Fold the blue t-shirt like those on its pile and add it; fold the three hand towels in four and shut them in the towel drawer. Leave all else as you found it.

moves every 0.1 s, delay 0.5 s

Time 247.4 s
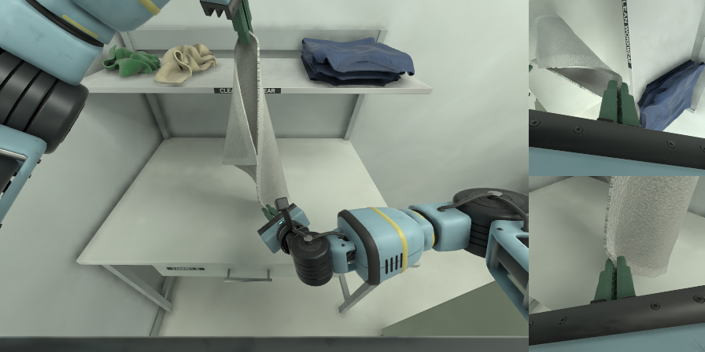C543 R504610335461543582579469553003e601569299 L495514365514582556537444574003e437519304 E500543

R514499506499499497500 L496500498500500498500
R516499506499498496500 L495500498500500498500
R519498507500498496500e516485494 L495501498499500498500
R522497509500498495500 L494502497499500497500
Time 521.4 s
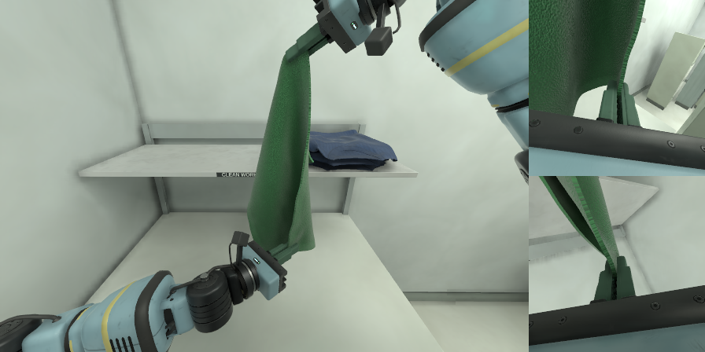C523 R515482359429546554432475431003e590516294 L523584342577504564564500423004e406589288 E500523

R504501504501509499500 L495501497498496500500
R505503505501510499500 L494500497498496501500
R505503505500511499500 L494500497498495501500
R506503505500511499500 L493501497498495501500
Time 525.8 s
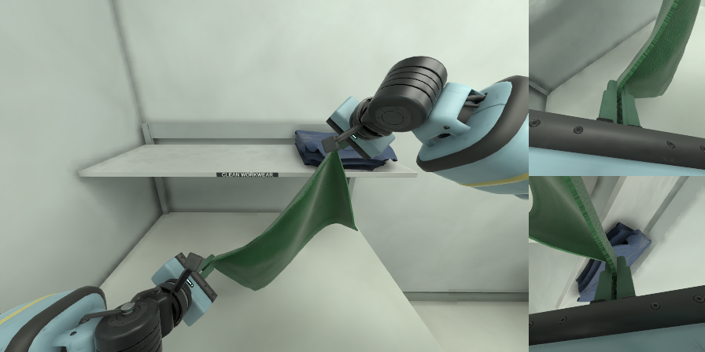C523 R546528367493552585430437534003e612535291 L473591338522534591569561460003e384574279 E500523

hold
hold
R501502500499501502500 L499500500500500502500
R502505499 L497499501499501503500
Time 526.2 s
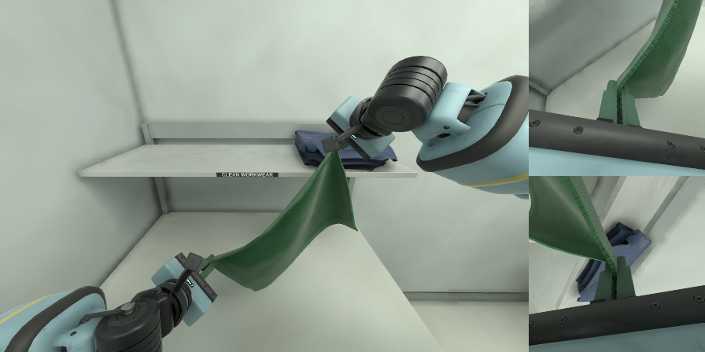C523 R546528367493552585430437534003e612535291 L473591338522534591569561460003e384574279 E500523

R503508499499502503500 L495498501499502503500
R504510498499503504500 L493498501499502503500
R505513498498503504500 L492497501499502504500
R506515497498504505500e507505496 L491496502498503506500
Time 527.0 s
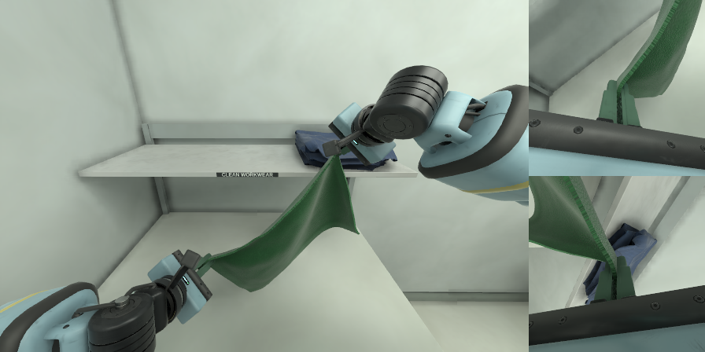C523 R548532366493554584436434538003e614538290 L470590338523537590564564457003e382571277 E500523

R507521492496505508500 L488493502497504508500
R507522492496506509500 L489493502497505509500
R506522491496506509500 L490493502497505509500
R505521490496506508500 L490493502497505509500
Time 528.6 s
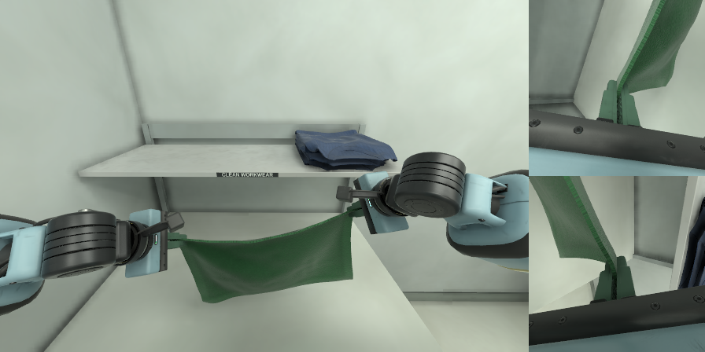C523 R557567350492571570487429570003e628556281 L455579341520567572513571431003e374549271 E500523

R500506493497502503500 L500496500498502503500
R500504495 L500497500498501502500
R500503497499501501500
hold
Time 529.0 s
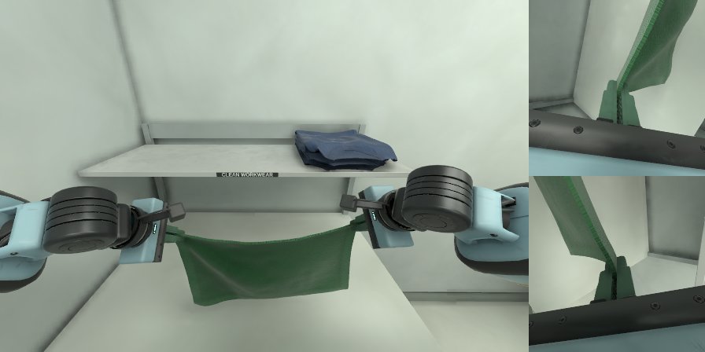C523 R557572345492574566495433574003e629558279 L454576341518572567505567426003e375546272 E500523

hold
hold
E500502
E500516
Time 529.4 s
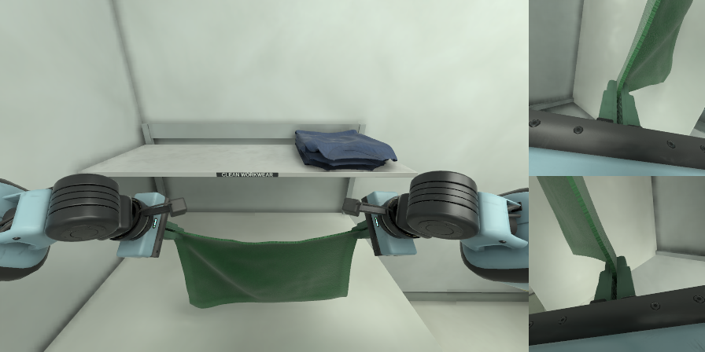C523 R557574342491576564500436577003e630558278 L454575341517575564500565424003e376544273 E500523

E500542
E500567
E500575
E500559
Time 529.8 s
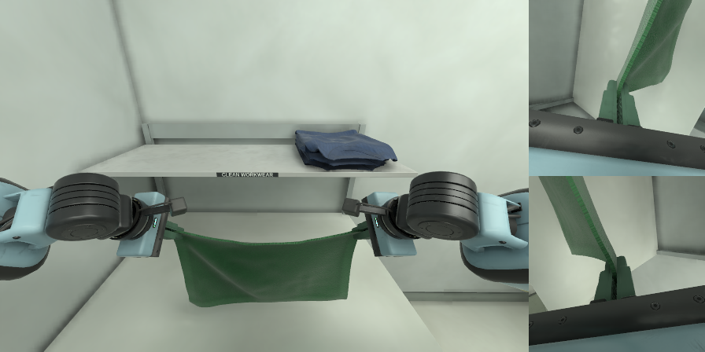C523 R557574342491577564500436577003e630558278 L454575341517575564501565424003e376544273 E500523

hold
hold
hold
hold
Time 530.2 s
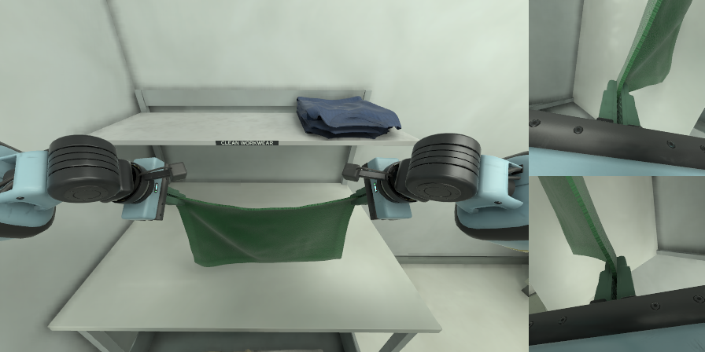C536 R557570344491577564500436577003e630553280 L454570343516575564501565424003e376539275 E500536

hold
hold
hold
R500502500 L499502499
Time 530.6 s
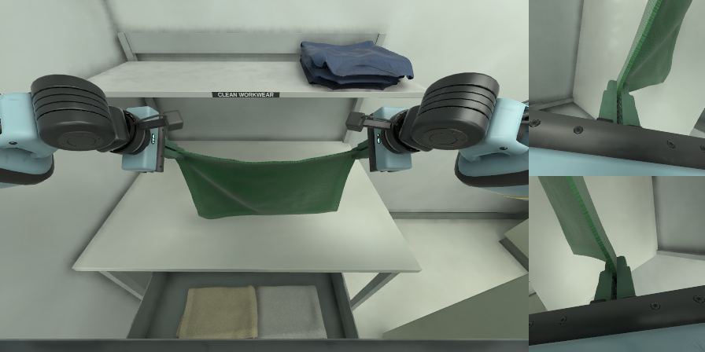C543 R557567345490576564500436577003e630551281 L454567344516575564501565424003e376537276 E500543

R500504499 L499504498
R500506498 L500507498
R501507497 L500508498
R501509497 L500509498
R500511498 L499510497499501500500
R500512498500500500500 L499512498
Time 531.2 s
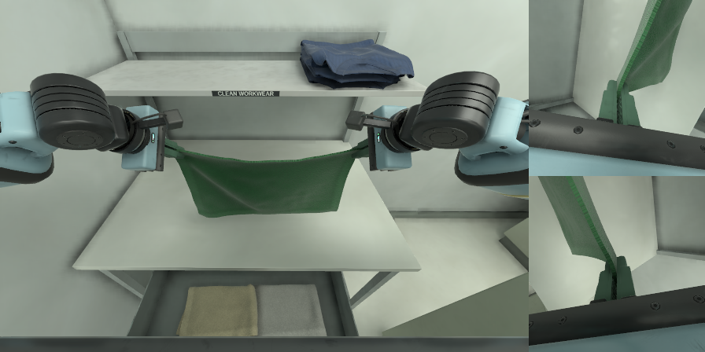C543 R557568345490577564500436577003e630551281 L454568344516575564501565424003e376537275 E500543

R500512499 L500513499
R500514499 L500514499
R501516499 L500515499
R501516500 L500516500
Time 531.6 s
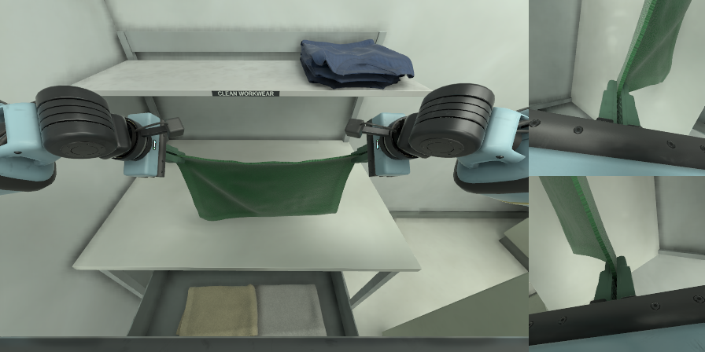C543 R557571344490576564500436577003e631553280 L454572343517575564501564424003e375539275 E500543

R500517502 L499517502
R500517505 L499517505e501504501
R500518509 L500518509
R500517511 L501516511
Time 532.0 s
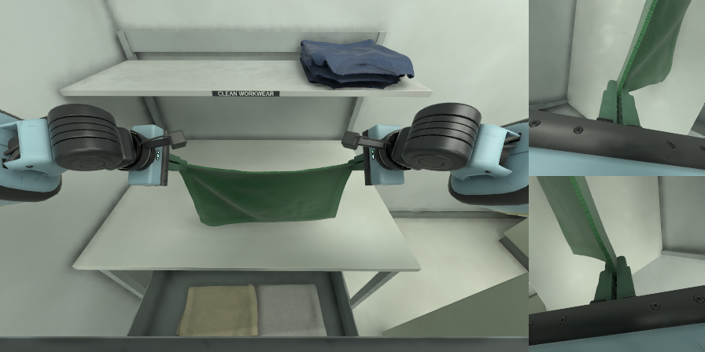C543 R557577344490576564500436577003e632555279 L453577342517576563500564423003e375541274 E500543

R501517512500500499500 L500516512
R500514514 L500515514
R500514516 L499515516
R500514518 L499514518
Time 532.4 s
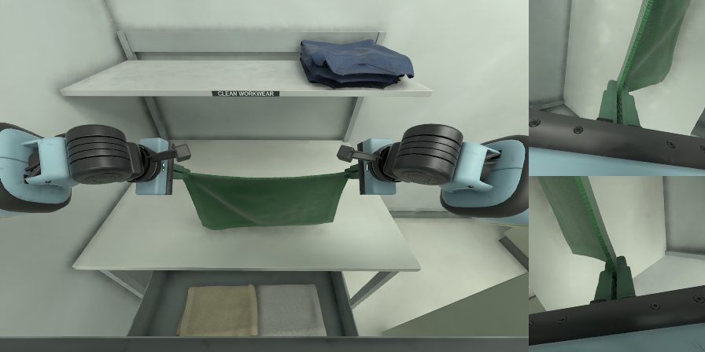C543 R557584345490576564500436577003e632558278 L453584343517576563501564423003e375544274 E500543

R501513519 L500512519
R501512519 L500512520
R500512519 L500512520
R500513519 L500512519
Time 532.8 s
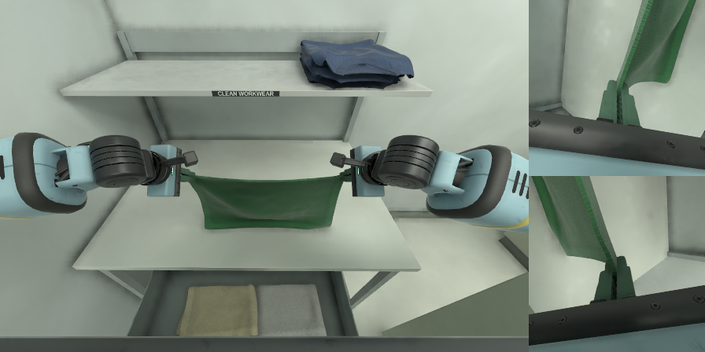C543 R557592351491576564499436577003e630562279 L453592350517576563500564423003e377548278 E500543

R500513519 L500513518
R501513518 L499513518e508503508
R500513517e494502505 L500513517e508502508
R501512516 L500513516
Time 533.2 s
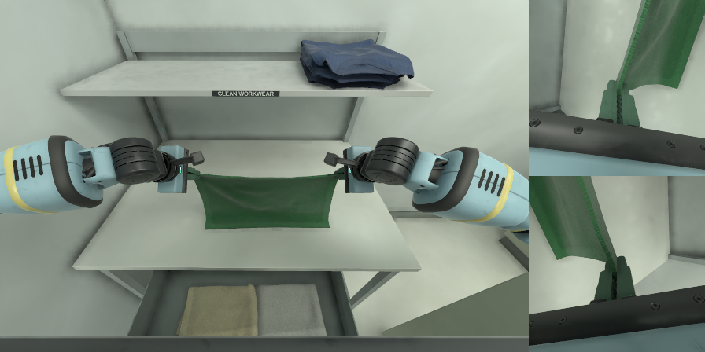C543 R557597358491576564499436577003e627565281 L453598357517576563500564423003e379550280 E500543

R500511515 L500512515
R500513514 L499512514
R500512514 L500512513
R501511513 L500511513
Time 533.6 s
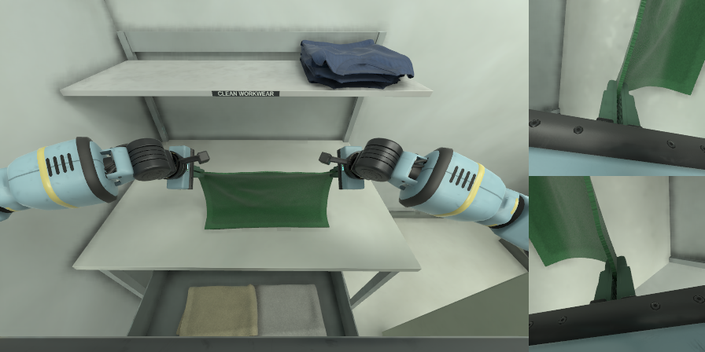C543 R557604368491577564499436577003e623567285 L453604366517576563500564423003e384553285 E500543

R501510511 L500510512
R500509510 L499510511
R500509510 L499509510
R500508509 L500508509
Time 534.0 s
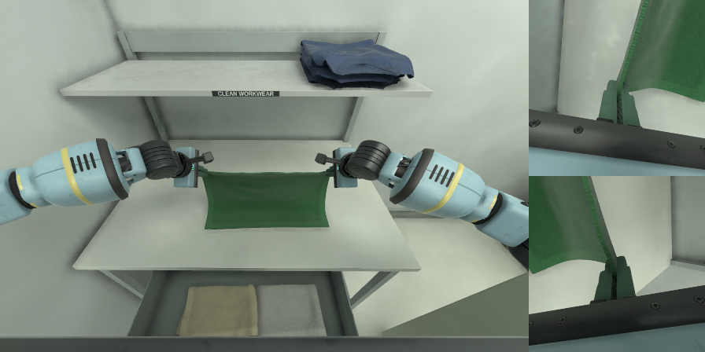C543 R557609374491576564499436577003e620569287 L453609372517576563500564423003e387555287 E500543

R500507508 L500507508
R501506507 L500506506
R501505506 L500505505
R500504505 L500505505
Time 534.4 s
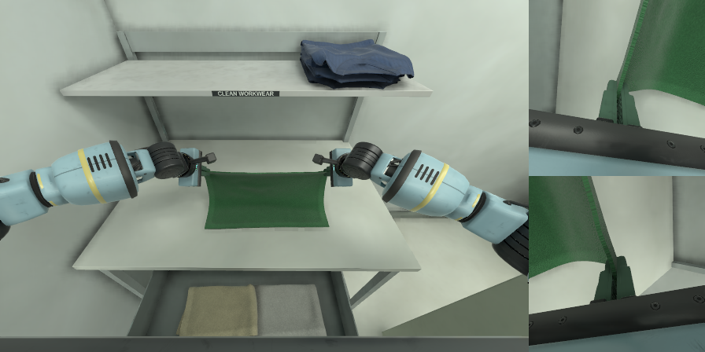C543 R557614380491576564499436577003e616571289 L453615378517576563500564423003e391558290 E500543

R500503503 L499504504
R500502502
hold
hold
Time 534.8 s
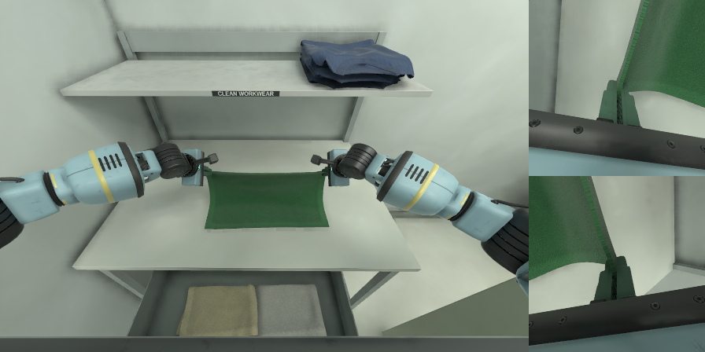C543 R557617383491576564499436577003e614572290 L453617381517576563500564423003e393559291 E500543

hold
hold
hold
hold
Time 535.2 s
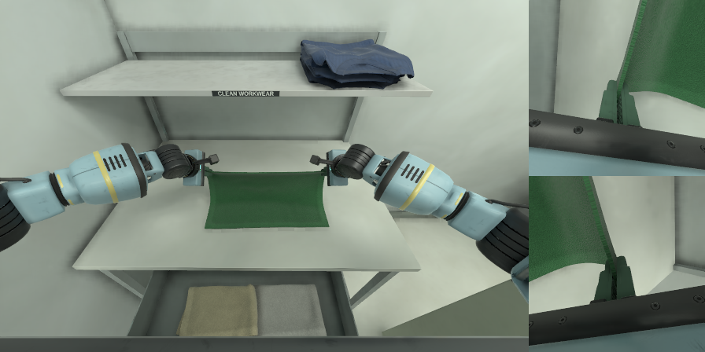C543 R557619384491576564499436577003e613572290 L453619383517576563500564423003e394559292 E500543

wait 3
R501501498 L500501498
R501502496500499500500 L501502496
R501504495501499500500 L501504493500499500500
R501506494 L500505492501499500500
R500507492 L500507490
R500507491501499500500 L500508488501499500500
R501509490 L501509487
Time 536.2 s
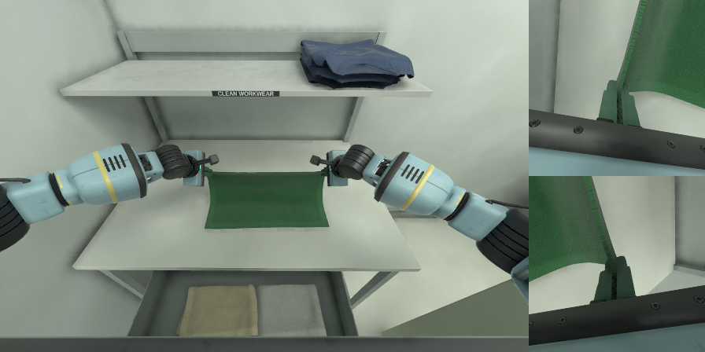C543 R557619384491576564499436577003e614572290 L453619382517576563500564423003e394560292 E500543

R502511489501499500500 L502510486501499501500
R502511488501499500500 L501511485501499501500
R501512487501499501500 L500512485501499500500e495505494
R501513487501499500500 L501513484501499500500e495506494
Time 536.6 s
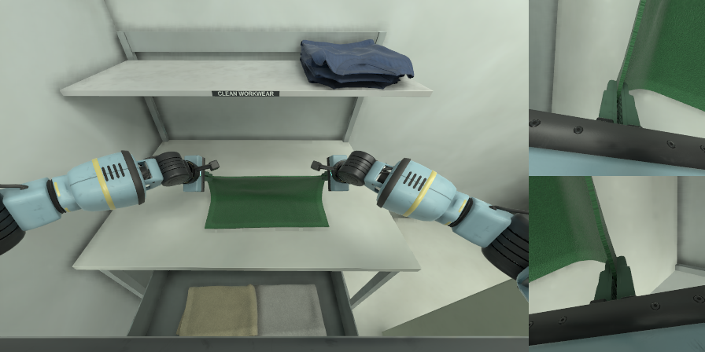C543 R557622380490575565498434575003e616574288 L453622378516575565502565424003e391562289 E500543

R501514486501499500500 L501514484501499500500e495509494
R501515486501500500500 L501515484501499500500e495510493
R501514486501500500500 L501515484
R501514486501500500500 L501515484501500500500
